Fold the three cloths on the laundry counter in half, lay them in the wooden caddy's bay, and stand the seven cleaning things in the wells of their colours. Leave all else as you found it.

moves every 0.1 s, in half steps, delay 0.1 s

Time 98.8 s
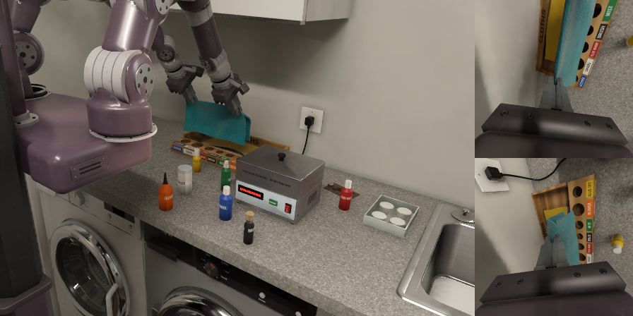C524 R506599562533582547454557432004e470501490 L469597590533582547453558433005e410505526

R523508527507500495500 L523508527508500493500
R525508528508500493500 L522510526508498493500
R523508527508500493500 L522510526508498493500
R522508526508500493500 L522510526510500494500
R522508526508500493500 L522510526510500494500
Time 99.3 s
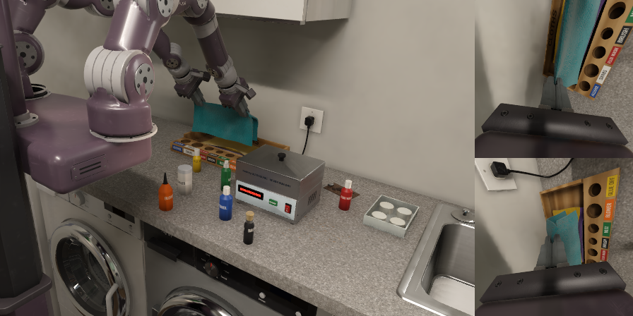C524 R513602570536578551456563436004e472509493 L475601597537577552456564437005e413515528

R522512526507500495500 L522510526507500495500
R522514526507500495500 L522512526507500495500
R522516526507500495500 L521516528
R520516525507500495500 L519518527506500497500
R520516525506500497500 L519516527507500495500
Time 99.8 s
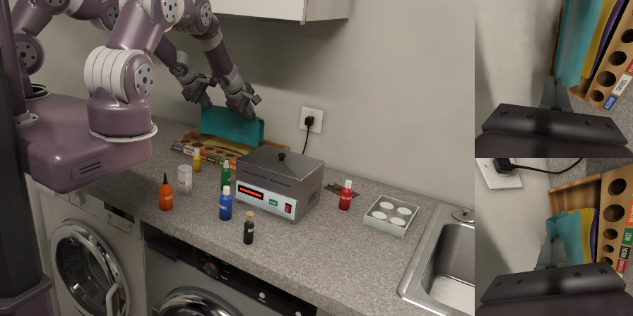C524 R519606577539573556459568439004e474519495 L481605605539573556458568440005e416525532

R520518525506500497500 L519516527507500495500
R520516525507500495500 L519516527507500495500
R520514525 L517514526
R518512524505500496500 L517510526506500494500
R518510524507500495500 L517510526507500495500
